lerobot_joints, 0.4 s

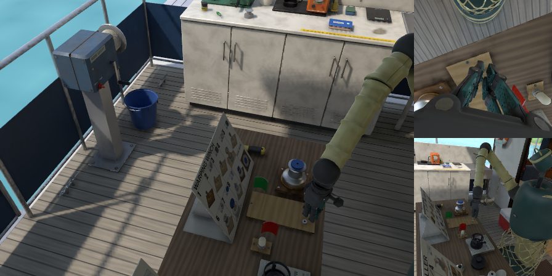R joints 146 33 36 132 -61 -52 -78, 530 -136 901, 1 1 -100, 57 82 1, 9. Torso joints 511. Camera 654 686 1960, 24 -70 -68, -95 -32 0
{"j1.pos": 145.5, "j2.pos": 32.8, "j3.pos": 36.1, "j4.pos": 132.3, "j5.pos": -61.3, "j6.pos": -51.9, "j7.pos": -78.2, "grip.pos": 8, "t1.pos": 510.7}

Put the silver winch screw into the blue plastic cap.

{"j1.pos": 149.3, "j2.pos": 43.2, "j3.pos": 37.2, "j4.pos": 128.9, "j5.pos": -59.4, "j6.pos": -63.7, "j7.pos": -103.5, "grip.pos": 0, "t1.pos": 509.7}
